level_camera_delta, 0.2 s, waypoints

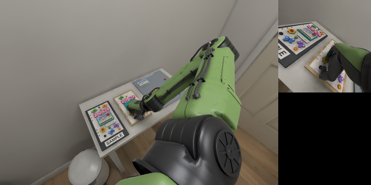R -29 604 359, -4 100 -6, -72 1 69, 12, tips 17 28 106, 18 66 107, 7 43 74, -10 40 66. Base. Head -51 48. Camera 608, 0 75 67, 100 0 0

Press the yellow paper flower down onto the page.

R500502500498499499501t500500500i500500500m500500500r500500500 B500500500 E501500
